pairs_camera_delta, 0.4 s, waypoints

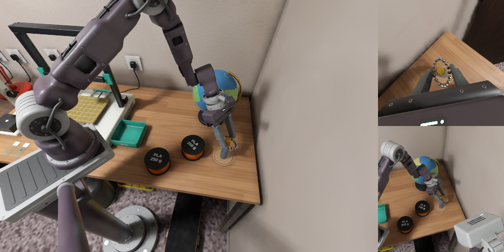R 145 51 627, 36 82 44, -69 55 -47, 50. Camera 1383, 0 -65 -76

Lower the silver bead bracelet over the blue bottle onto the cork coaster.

position x=+0 y=+27 z=+31 rotation rx=+0.1 ry=+0.0 rz=-0.1 grip=-9
